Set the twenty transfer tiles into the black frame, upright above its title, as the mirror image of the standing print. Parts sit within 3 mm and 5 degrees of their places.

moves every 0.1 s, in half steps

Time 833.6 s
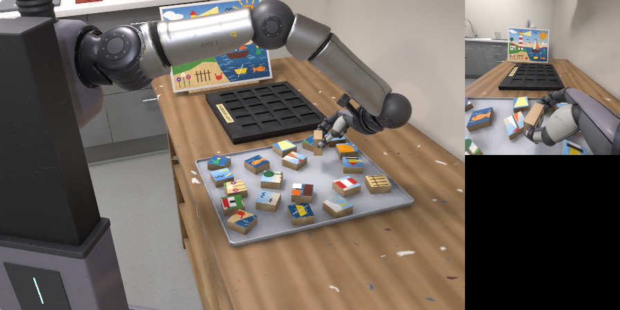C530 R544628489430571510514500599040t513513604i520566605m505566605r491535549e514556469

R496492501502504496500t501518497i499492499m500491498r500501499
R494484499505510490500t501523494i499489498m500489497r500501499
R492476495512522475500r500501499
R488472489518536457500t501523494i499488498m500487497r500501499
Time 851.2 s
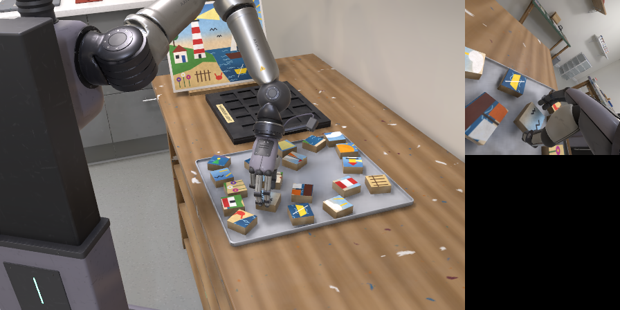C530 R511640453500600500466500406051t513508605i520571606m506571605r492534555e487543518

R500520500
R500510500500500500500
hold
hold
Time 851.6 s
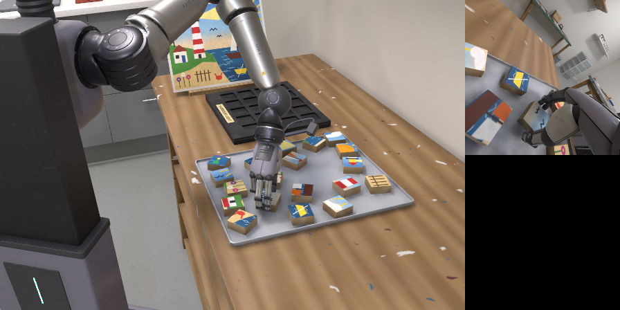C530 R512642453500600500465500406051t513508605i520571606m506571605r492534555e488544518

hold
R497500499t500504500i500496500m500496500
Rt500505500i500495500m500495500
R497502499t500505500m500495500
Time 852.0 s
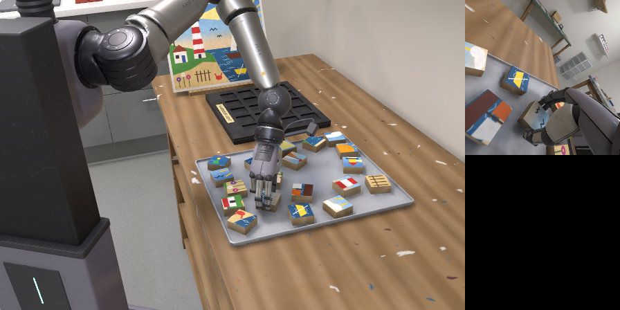C530 R512642453500600500466500406044t513511605i520567606m506568606r492534555e488544518

R497500499t500504500i500496500m500495500
R497496499t500508499i500496499m500496499
R498488501t501525495i499488498m499489497r500500498
R498472501t503538486i498481495m499482493
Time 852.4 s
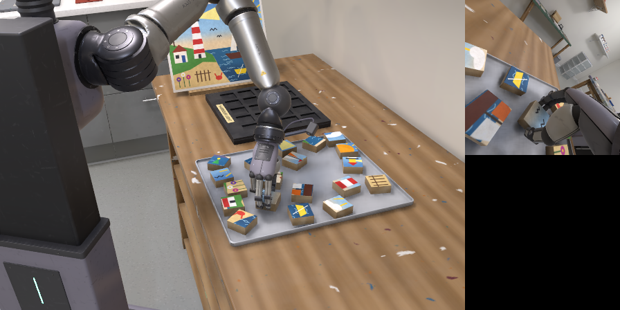C530 R512642453500600500466500406039t513514604i520565605m505565605r492534554e488544518

R498456501500498500500t503536488i498482496m499483494r500500497
R500444507500490500500t503532490
R505440518500476500500t502527492i499485497m500486496r500500498
R514446536500454500500t502521495i499488498m500489497r500500498
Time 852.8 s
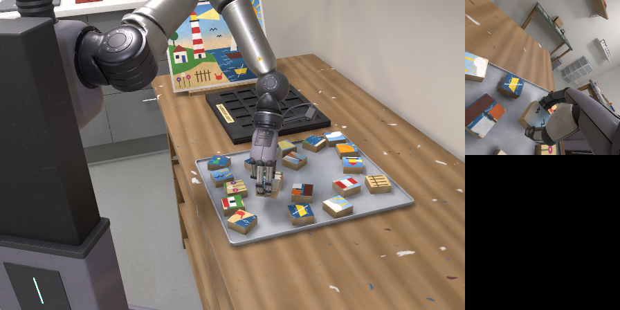C530 R512633454500600500473500404038t513514605i520565605m505565605r492534552e483539519

R523456554501432502500t501515497i500491499m500492498r500500498
R533470569501412502500t501511498i500493499m500494499r500500498
R541482581501402502500t501509499i500495500m500495500r500500498
R545492588501398502500t501507500i499496500m500496500r500501498
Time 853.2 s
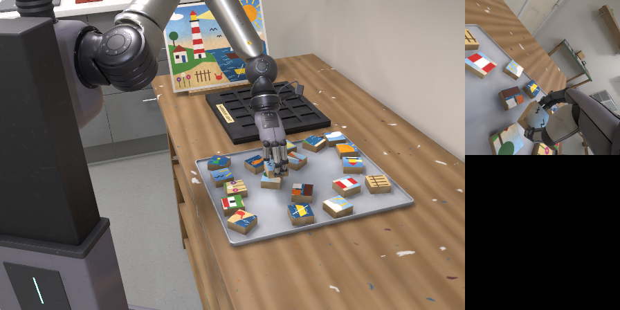C530 R518629465499600500520501402040t513513605i520565605m506565606r492534549e473532522

R548496593501396502500t501509499i499495499
R549498597501396502500t501512498i499494499m499495498
R548498600501394502500t501513498m499494498r500501499
R544498600501394502500t501515497i500493499m500493498
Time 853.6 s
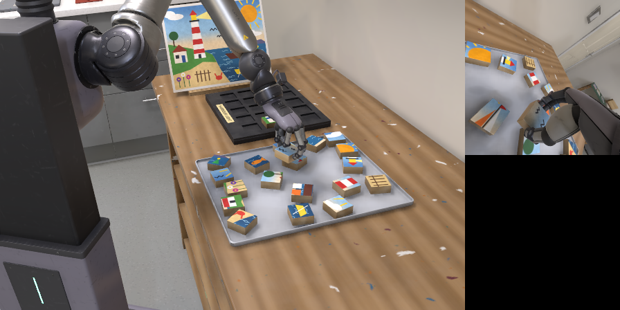C530 R526629481497600499571502430039t513513605i520565605m505565605r492535548e468528521

R537498600501396502500t501518497i500491499m500492498r500501499
R525498598501396502500t501519497m500491498
R517498596499396503500t501518497e519472464
R503498593499396503500t501517497m500492498e521472463
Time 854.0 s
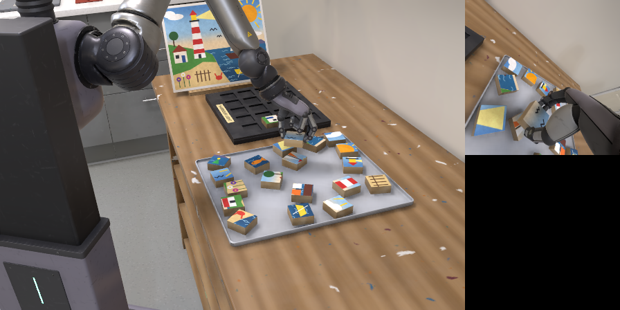C530 R530629496496600497598503481039t513513605i520565605m505565605r492536547e470523515

R492498591499396503500t501515497m500493498e523474461
R478498588499396503500t501514498i499493499
R470498586498394501500t501513498m499494499
R464498588498394501500
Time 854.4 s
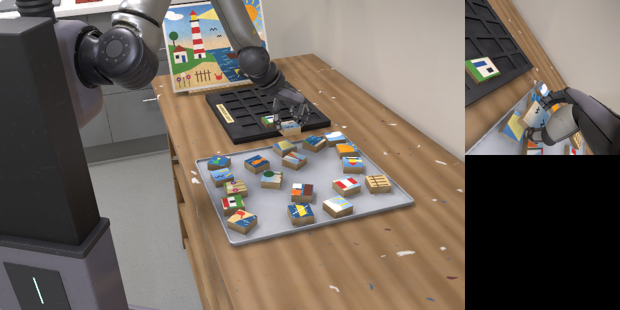C530 R527629511498600494592505539039t513513605i520565605m505565605r492536547e473519509

R462498592498396501500t501513498
R463498598498396501500
R469498603497398499500
R478498602497408499500e558506446
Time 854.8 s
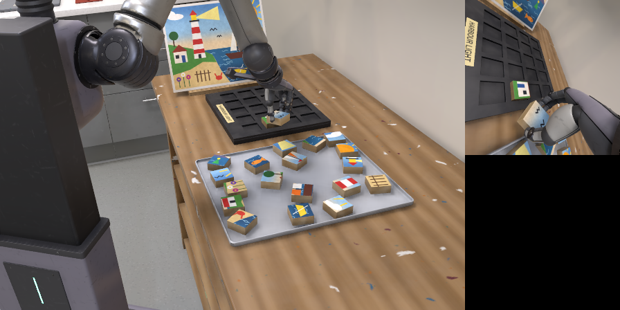C530 R522629527501600492556506583039t513513605i520565605m505565605r492536547e479517502

R488498599497420499500e566516440
R496496596499428498500e567526449
R505496611499428496500e536536508
R513496630498424494500e499550575
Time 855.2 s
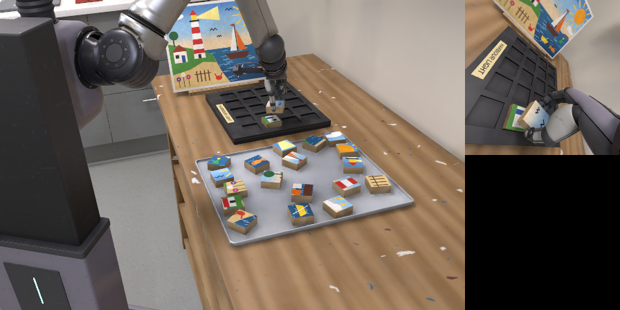C530 R522628541505600492522506597039t513513605i520565605m505565605r492536547e488520495

R511502645497422495500e473568620
R508510652493426497500e471588624
R503516634493440497500e481590599
R503520600496460498500
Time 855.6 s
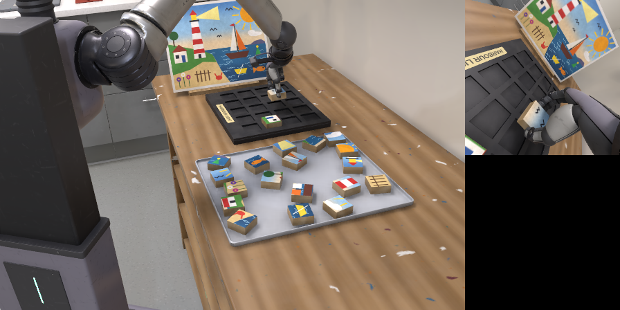C530 R524630567511599493479509597039t513513605i520565605m505565605r492536547e484532514

R501516564499476498500
R499508532
hold
hold
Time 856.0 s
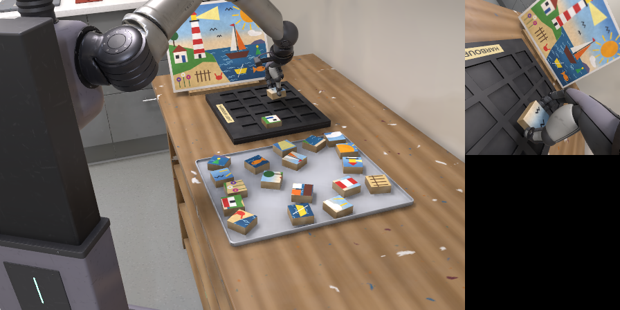C530 R525632573511599493472510595039t513513605i520565605m505565605r492536547e484539519

hold
hold
hold
hold
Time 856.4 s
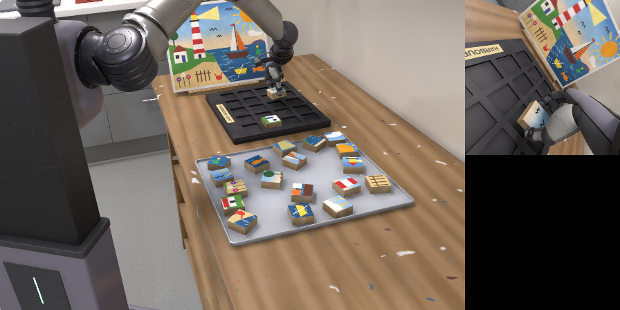C530 R525632573512599493472510595039t513513605i520565605m505565605r492536547e484539519

R499496498
hold
R499496498
hold
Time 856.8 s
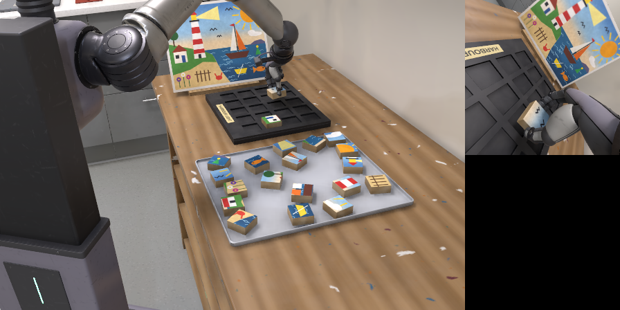C530 R525632573512599493472510595039t513513605i520565605m505565605r492536547e484539519

hold
R499514498
R499530496
R499538496t500512498m501494499
